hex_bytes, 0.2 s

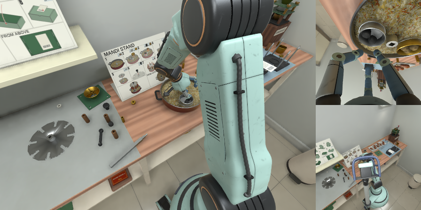R 162 554 523, 53 83 19, -7 -18 98, 43, tips 0 -22 146, 15 15 156, -39 22 147. Base. Head -32 52. Camera 670, 0 79 62, 100 0 0

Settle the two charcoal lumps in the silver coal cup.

7F67EC8068C27DD998B3E800800800800800800800800800800800800800800
